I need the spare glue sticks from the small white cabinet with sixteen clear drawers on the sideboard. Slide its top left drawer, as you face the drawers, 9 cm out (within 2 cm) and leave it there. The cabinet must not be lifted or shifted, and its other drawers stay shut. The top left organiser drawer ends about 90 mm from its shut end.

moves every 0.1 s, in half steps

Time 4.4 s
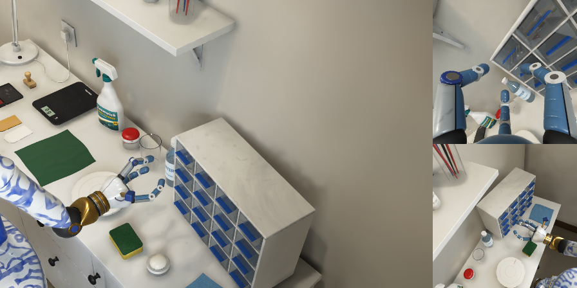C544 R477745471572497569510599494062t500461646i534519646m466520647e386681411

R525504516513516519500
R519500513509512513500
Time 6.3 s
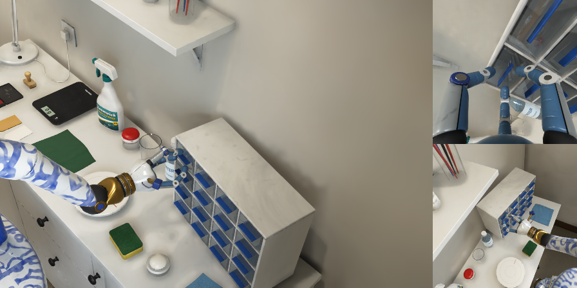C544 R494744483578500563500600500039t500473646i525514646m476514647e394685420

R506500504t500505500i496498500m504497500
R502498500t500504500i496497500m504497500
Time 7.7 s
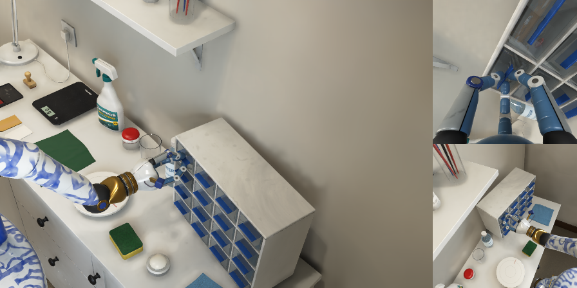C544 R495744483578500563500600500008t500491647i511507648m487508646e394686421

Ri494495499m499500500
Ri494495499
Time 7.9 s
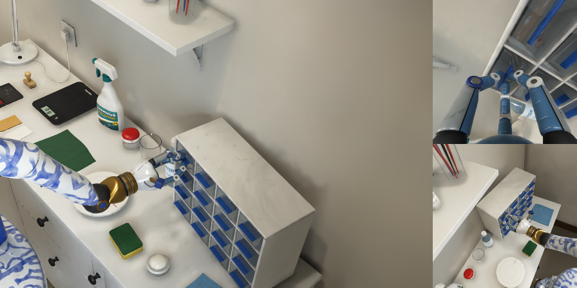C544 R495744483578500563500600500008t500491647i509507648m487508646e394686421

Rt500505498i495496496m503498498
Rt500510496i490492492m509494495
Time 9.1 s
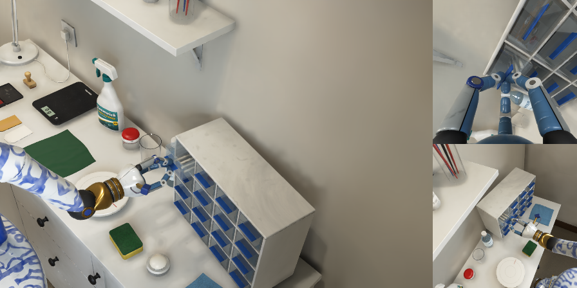C544 R486744476578500563500600500001t500492646i504506646m492506644e389683417

R460500471
R462500473
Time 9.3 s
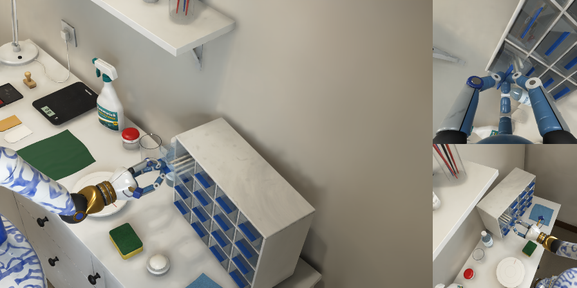C544 R482744473578500563500600500001t500492646i504506646m492506644e386682415

R468500478
R477500484
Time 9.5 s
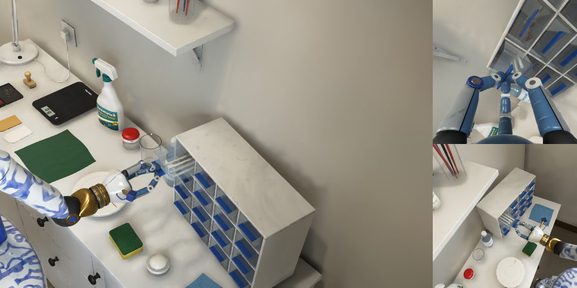C544 R478744471578500563500600500001t500492646i504506646m492506644e383681413

R485500491
hold
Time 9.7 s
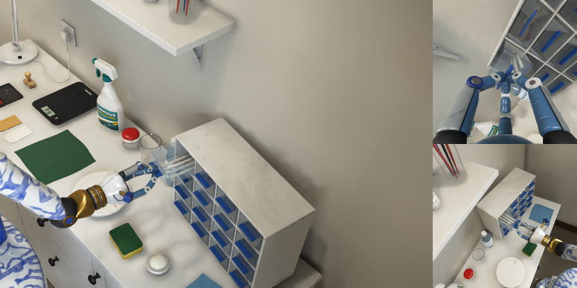C544 R477744470578500563500600500001t500492646i504506646m492506644e382681412

R498500500
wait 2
R498500500t500507497i493494496m505496497
Rt500499500i499500500m501500500
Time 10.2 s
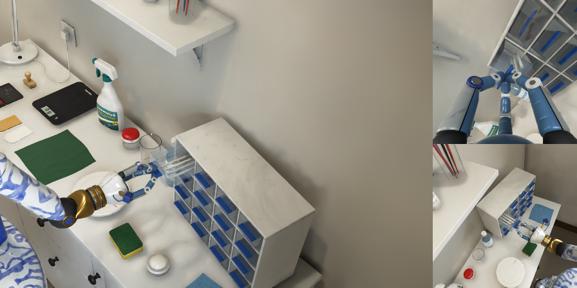C544 R477744470578500563500600500001t500492647i505506646m492506644e382680412

R496500498i501500500m499500500
Rt500499500i501501500m498501500
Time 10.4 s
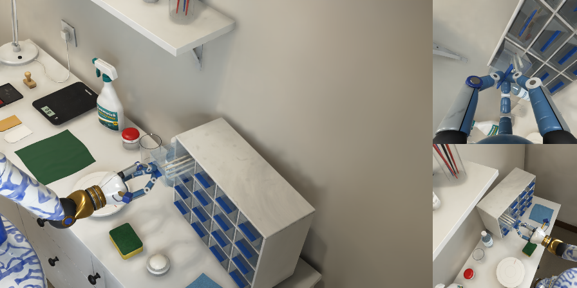C544 R477744470578500563500600500004t500490647i506507647m491507645e381680412

R498498498t500499499i502501499
R498498498t500498499i502501499m497501499
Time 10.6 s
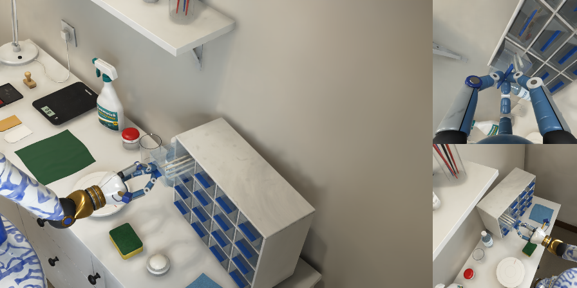C544 R476744470578500563500600500006t500490647i507508646m491508645e381680412

Rt500490500i511504500m490505501
R496500496t500485500i517507500m482508501
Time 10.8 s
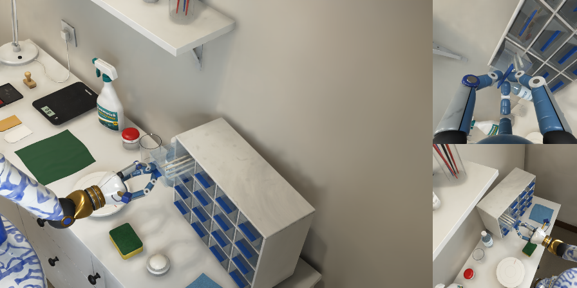C544 R476744470578500563500600500016t500484646i511509646m486510645e381680412

R494500494500498502500t500482500i519508500m481509502
R489498491498496504500t500482500i518508500m481509501
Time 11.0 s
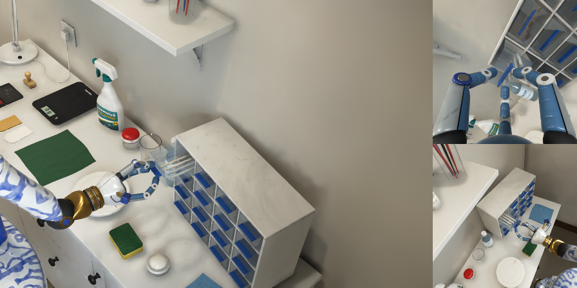C544 R475744469577501563499600500040t500473646i523514646m474515646e380680411

R483498485496494506500t500483500i516508501m485509501
R477496482492492507500m491505501
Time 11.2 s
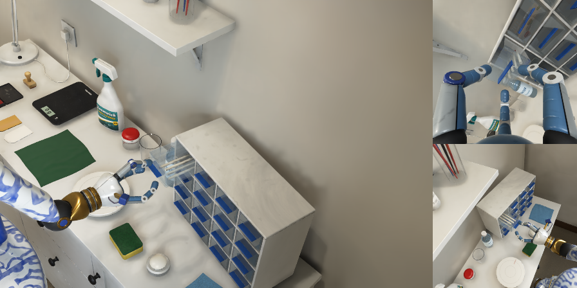C544 R473744468576504565497600498061t500463647i532519646m465520646e378680409

R472494478493490509500m497502500
R470492476493488511500i502501500
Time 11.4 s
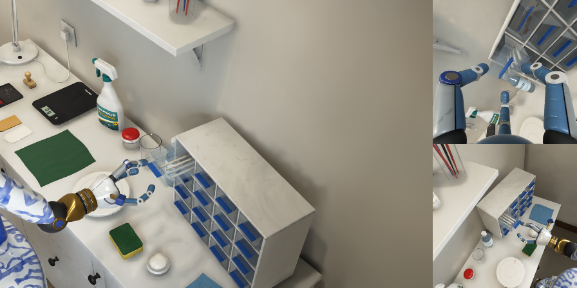C544 R470744465573508568494600495067t500459646i535521647m463521647e374679406

R472490478491488511500m501499500
R474488480491490511500
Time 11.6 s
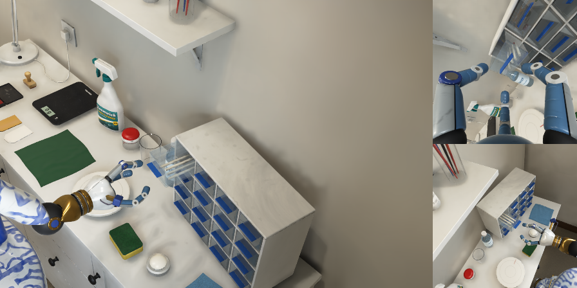C544 R467743463570513570491599491067t500459646i535521647m464521646e368678403

R483488485495494508500
R489488491496496504500
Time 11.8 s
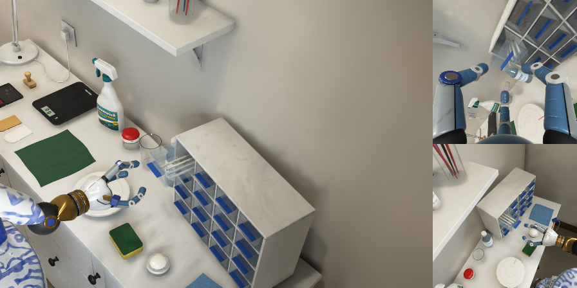C544 R465742462568516571488599489066t500459646i535521647m464521647e364678401

hold
hold
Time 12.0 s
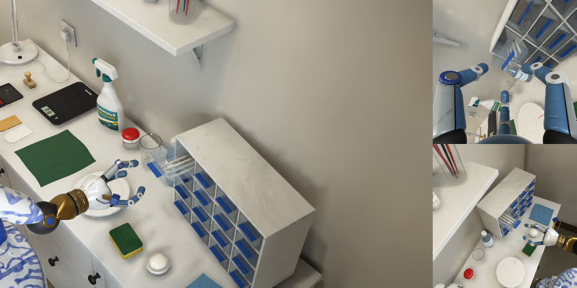C544 R465741461568516572488599489066t500459646i535521647m464521647e363678400

R500500500
hold
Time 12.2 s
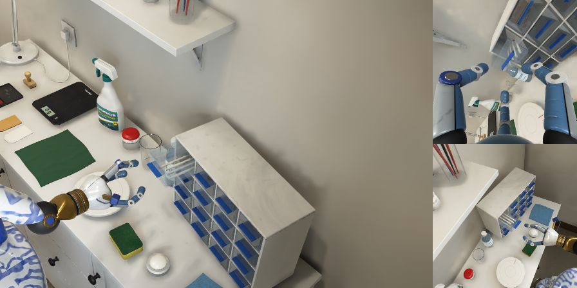C544 R465741461568517572488599489066t500459646i535521647m464521647e363678400

hold
hold
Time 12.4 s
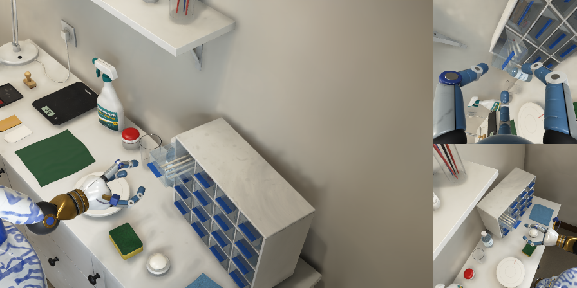C544 R465741461568517572488599489066t500459646i535521647m464521647e363678400

hold
hold
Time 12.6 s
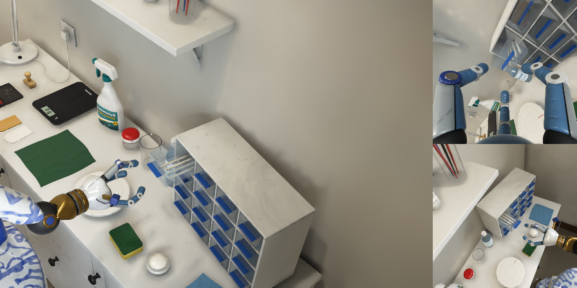C544 R465741461568517572488599489066t500459646i535521647m464521647e363678400

done
